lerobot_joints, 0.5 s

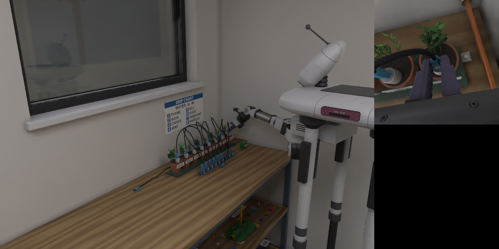R joints 55 86 -78 50 94 -55 -22, 981 -313 980, 68 15 -72, 21 -98 0, 13. Torso joints 645. Base. Camera -487 1255 1660, 75 -60 -28, -63 -77 -3
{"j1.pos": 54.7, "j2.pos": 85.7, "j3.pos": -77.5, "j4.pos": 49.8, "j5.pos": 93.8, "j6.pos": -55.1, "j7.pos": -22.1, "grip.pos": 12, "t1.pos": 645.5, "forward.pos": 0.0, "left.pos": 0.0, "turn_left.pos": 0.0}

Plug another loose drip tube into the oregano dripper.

{"j1.pos": 54.5, "j2.pos": 85.6, "j3.pos": -77.4, "j4.pos": 49.4, "j5.pos": 93.8, "j6.pos": -55.2, "j7.pos": -22.3, "grip.pos": 23, "t1.pos": 645.7, "forward.pos": -0.1, "left.pos": -0.3, "turn_left.pos": 0.0}
